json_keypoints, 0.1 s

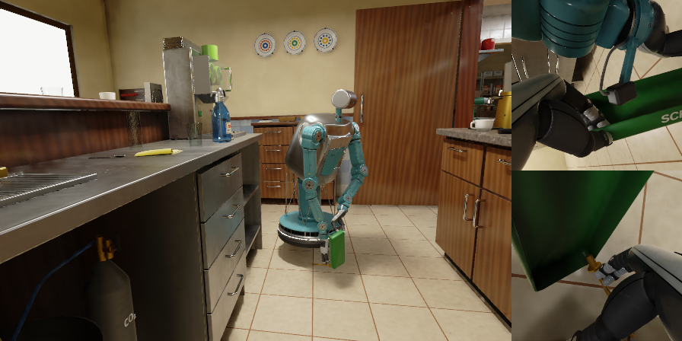R 265 -142 116, 5 65 -76, 8 -76 -64, 88, tips 15 -5 125, 21 98 125, 4 98 125. L 368 -187 312, 63 -28 -73, 49 87 8, 0, tips 15 -39 124, 21 -52 125, 5 -53 125. Base. Camera 1231 -1743 1026, -70 69 -18, 70 71 -4
{"right": {"points": [258.9, -219.8, 207.1, 260.3, -101.1, 150.3, 269.4, -183.7, 81.0], "thumb": [14.9, -4.9, 124.5], "index": [21.0, 98.2, 125.2], "middle": [4.3, 98.2, 125.3]}, "left": {"points": [293.1, -153.0, 398.8, 373.1, -178.3, 312.4, 363.2, -195.6, 310.7], "thumb": [15.3, -39.4, 124.2], "index": [21.2, -52.4, 125.0], "middle": [5.3, -52.9, 124.7]}, "base": [0.0, 0.0, 0.000]}

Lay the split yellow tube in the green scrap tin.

{"right": {"points": [259.4, -220.7, 206.7, 260.9, -101.6, 150.7, 269.3, -183.7, 80.8], "thumb": [15.0, -4.9, 124.6], "index": [20.9, 98.2, 125.2], "middle": [4.3, 98.4, 125.3]}, "left": {"points": [293.0, -152.9, 399.3, 372.9, -178.2, 312.9, 363.1, -195.6, 311.2], "thumb": [16.8, -54.2, 119.0], "index": [20.3, -43.1, 121.1], "middle": [5.1, -45.2, 120.8]}, "base": [0.0, -0.2, 0.000]}
